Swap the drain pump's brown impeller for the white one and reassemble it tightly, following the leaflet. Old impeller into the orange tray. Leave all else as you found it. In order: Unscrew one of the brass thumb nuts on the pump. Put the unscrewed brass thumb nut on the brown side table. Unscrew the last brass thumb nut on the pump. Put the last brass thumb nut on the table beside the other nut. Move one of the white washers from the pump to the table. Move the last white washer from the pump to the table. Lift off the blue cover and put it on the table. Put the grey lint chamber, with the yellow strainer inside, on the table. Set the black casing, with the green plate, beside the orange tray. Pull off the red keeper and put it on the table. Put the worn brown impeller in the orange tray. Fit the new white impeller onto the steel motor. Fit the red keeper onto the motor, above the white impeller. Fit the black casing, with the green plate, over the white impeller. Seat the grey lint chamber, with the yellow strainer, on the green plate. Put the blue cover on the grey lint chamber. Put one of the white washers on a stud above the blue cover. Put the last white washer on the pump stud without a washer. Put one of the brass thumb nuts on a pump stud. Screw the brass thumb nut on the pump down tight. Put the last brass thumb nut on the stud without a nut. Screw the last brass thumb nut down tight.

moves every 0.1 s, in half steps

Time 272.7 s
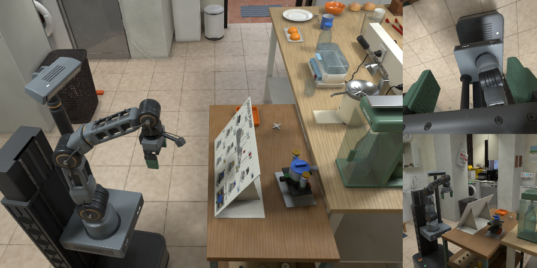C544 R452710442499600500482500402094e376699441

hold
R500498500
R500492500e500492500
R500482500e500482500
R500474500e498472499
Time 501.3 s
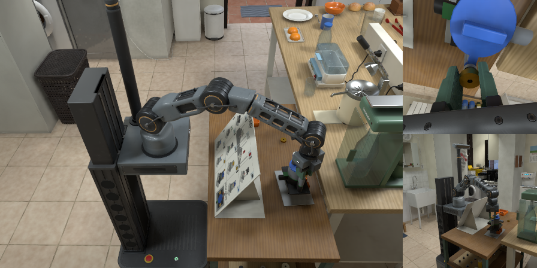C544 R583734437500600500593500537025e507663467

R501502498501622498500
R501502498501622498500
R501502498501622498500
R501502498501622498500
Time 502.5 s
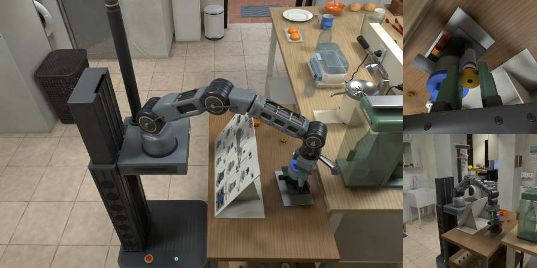C544 R583734436499600500433499425025e507664467

R500502500501622498500
R500502500499622497500
R500502500499622497500
R500502500502622497500
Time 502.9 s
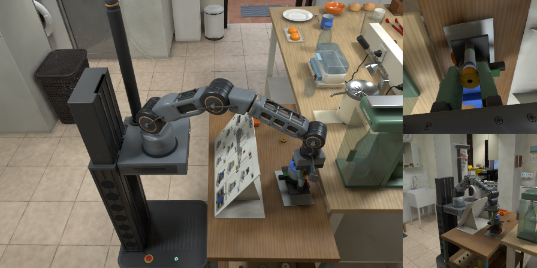C544 R583734436499600500400499505025e507664467

R500502500502624497500
R500502500501622498500
R500502500500622500500
R500502500501622498500
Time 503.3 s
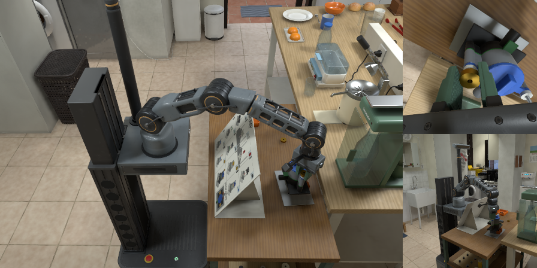C544 R583734436499600500441499581025e507663467

R500502500501614498510
R500502500500572500500
R500502500500528500500
hold
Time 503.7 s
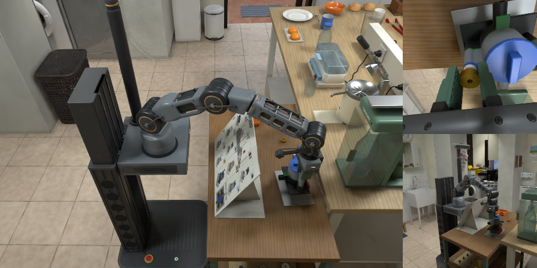C544 R583734437500600500492500600026e507663467

hold
hold
hold
hold
R500500500500450500500
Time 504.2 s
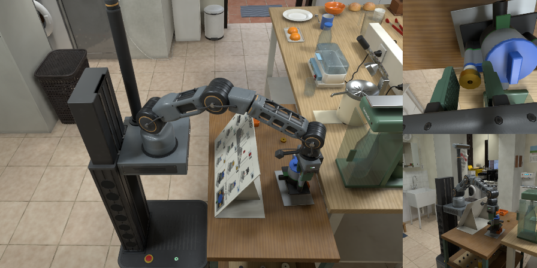C544 R583734437500600500489500599035e507663467

R500500500500400500500
R500500500498380499500
R500498500497378501500
R500498500499378502500
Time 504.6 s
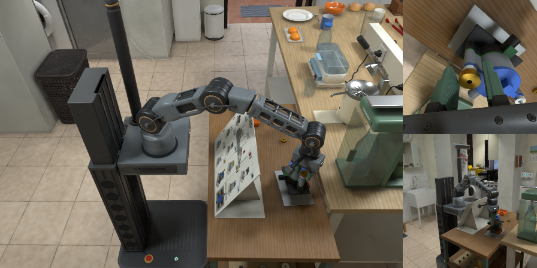C544 R583734437500600500417500555035e506663467

R500500500499378502500
R501500498500378500500
R500500500500378500500
R500500500500378500500
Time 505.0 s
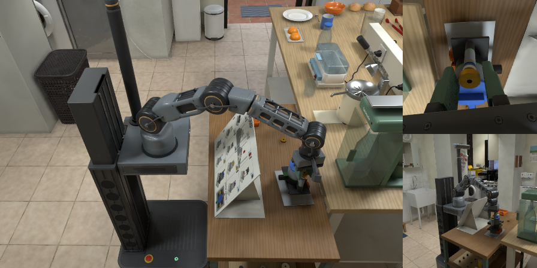C544 R583734437500600500405500470035e507663467

R500500500498376499500
R500498500498376499500
R500500500499378502500
R500500500499378502500
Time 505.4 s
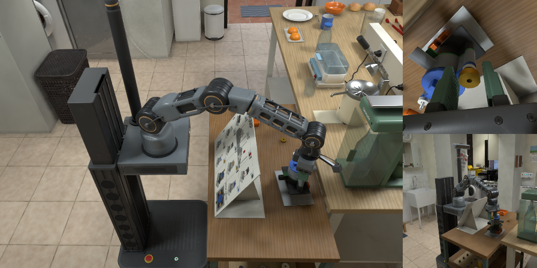C544 R583734436500600500464500407035e507663467

R500500500499380502500
R500498500498378499500
R500500500498378499500
R500500500499378502500
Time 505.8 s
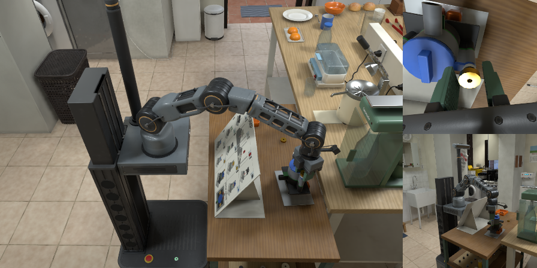C544 R583734436500600500550500413035e506663467

R500500500499378502500
R502500501500378500500
R500500500498376499500
R500500500498378499500
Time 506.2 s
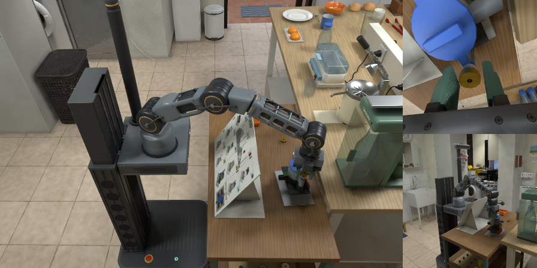C544 R583734436500600500599500485035e507663467

R500500500499378502500
R500498500499380502500
R500500500500386500484
R500500500500428500500
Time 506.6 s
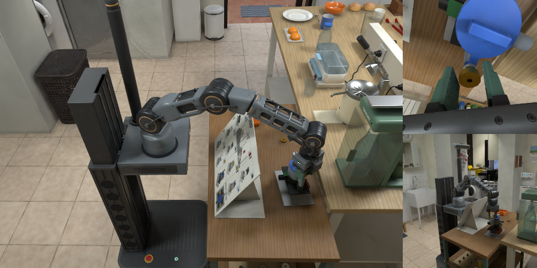C544 R583734437500600500578500563035e507663467

R500500500500472500500
hold
hold
hold
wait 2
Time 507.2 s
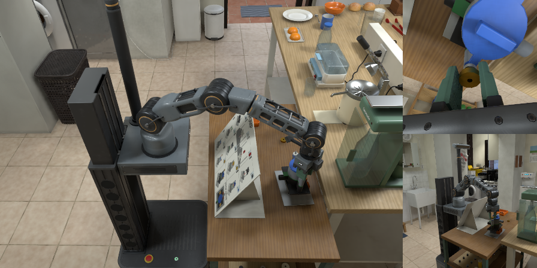C544 R583734437500600500574500567026e507663467

R500500500500550500490
R500500500500600500500
R500500500501620498500
R500500500501620498500
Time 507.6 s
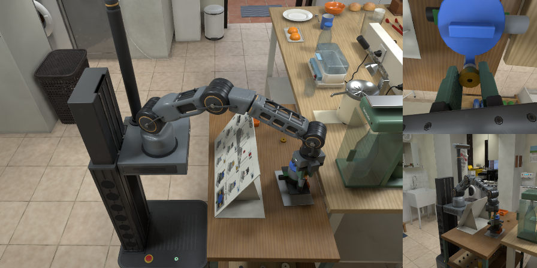C544 R583734436500600500599500516026e507663467

R500500500500622500500
R500500500500624500500
R500500500501622498500
R500500500501622498500
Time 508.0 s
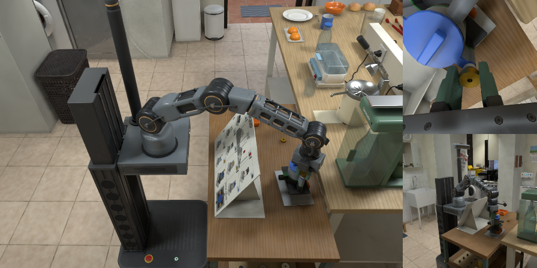C544 R583734437500600500575500433026e507663467

R500500500501622498500
R500500500502622501500
R500500500503622499500
R500500500501624498500
